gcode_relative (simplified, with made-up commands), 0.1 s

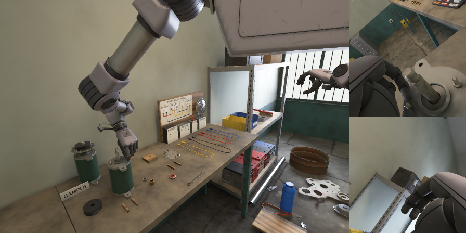R 544 -221 428, 71 29 -65, 60 24 76, 36, tips 15 22 124, 23 73 126, 5 73 125, -11 40 66, -27 38 59. L 217 556 152, 0 0 -100, 52 86 0, 3, tips 15 -33 108, 22 -59 109, 5 -43 69, -11 -41 61, -27 -38 56. Base. Camera -386 118 556, 91 29 -29, 29 -96 -6

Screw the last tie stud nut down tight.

T1 G91 G1 X0.0 Y0.0 Z0.0 A0.0 B0.0 C0.0 S36.2
T2 G91 G1 X0.4 Y-0.6 Z0.0 A0.0 B0.0 C0.0 S3.2
